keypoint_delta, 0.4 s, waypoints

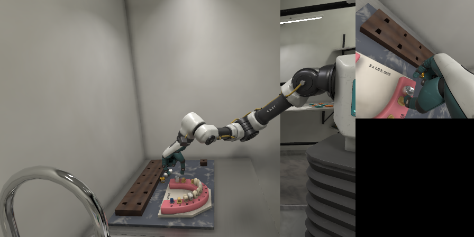R -47 382 815, 8 99 8, -96 6 28, 26, tips 15 18 124, 15 75 125, 6 43 74, -10 40 66, -21 39 60. Base. Camera 486, -2 19 98, 100 9 0

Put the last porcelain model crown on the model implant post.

R481502599489500470517499501t500500500i500500500m500500500r500500500l500501500 B500500500
